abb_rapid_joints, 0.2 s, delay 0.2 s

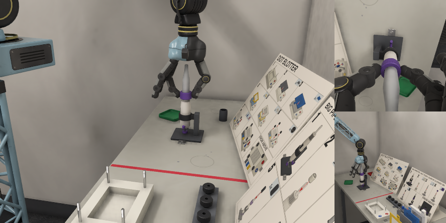R joints 14 49 -56 118 60 48 145, 367 -479 975, 1 1 -100, -30 95 0, 31, tips 0 -28 175, 30 95 176, 0 27 178, -30 97 176. Torso joints 603. Base. Camera -500 -879 1250, 83 45 -34, 48 -88 0
MoveAbsJ [14.4,49.5,-56.1,118.0,59.8,47.7,144.6], vmax, fine, tool0;
g_MoveTo 31.2;
Set_thumb [0.0,-27.7,175.3];
Set_index [30.3,94.7,176.0];
Set_middle [0.0,26.8,177.6];
Set_ring [-30.3,96.6,175.8];
Set_torso [602.7];
Set_base [0.0,0.0,0.0];

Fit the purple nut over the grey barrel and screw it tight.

MoveAbsJ [14.4,49.4,-56.1,118.0,59.8,47.7,144.5], vmax, fine, tool0;
g_MoveTo 33.7;
Set_thumb [0.0,-28.8,174.7];
Set_index [30.3,94.7,175.9];
Set_middle [0.0,27.4,177.1];
Set_ring [-30.3,97.0,176.0];
